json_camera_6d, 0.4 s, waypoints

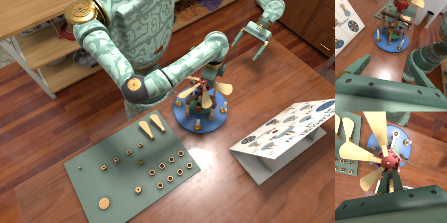R 173 -117 920, 9 45 89, 44 -81 37, 11. L 356 -280 1064, -53 79 32, -69 -62 38, 110. Base. Camera 1765, -5 -47 -88
{"right": {"position": [0.173, -0.117, 0.920], "rotation": [-0.891, -0.362, 0.274, 0.445, -0.814, 0.373], "gripper": 0.011}, "left": {"position": [0.356, -0.280, 1.064], "rotation": [-0.497, 0.025, -0.867, -0.690, -0.617, 0.378], "gripper": 0.110}, "base": [0.000, 0.000, 0.000]}

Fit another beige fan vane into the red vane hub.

{"right": {"position": [0.173, -0.115, 0.923], "rotation": [-0.891, -0.361, 0.274, 0.445, -0.814, 0.373], "gripper": 0.000}, "left": {"position": [0.356, -0.280, 1.064], "rotation": [-0.497, 0.025, -0.867, -0.690, -0.617, 0.378], "gripper": 0.110}, "base": [0.000, 0.000, 0.000]}
